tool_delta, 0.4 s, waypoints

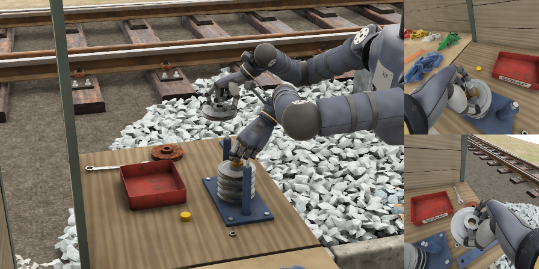R 53 727 1737, -22 90 -38, -86 0 51, 20, tips 17 24 108, 17 74 109, 6 45 63, -10 43 56, -22 41 51. L 92 786 1530, -38 90 22, 50 0 86, 25, tips 16 -19 107, 17 -73 108, 6 -45 63, -10 -43 56, -22 -42 51. Base. Camera 929, 0 42 91, 100 1 0

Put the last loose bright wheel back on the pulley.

R501499496500500500485t504531481i507466479m500500500r500500500l500500500 L508463444493493518504t500504500i499496499m500502510r500502506l501502507 B500500500
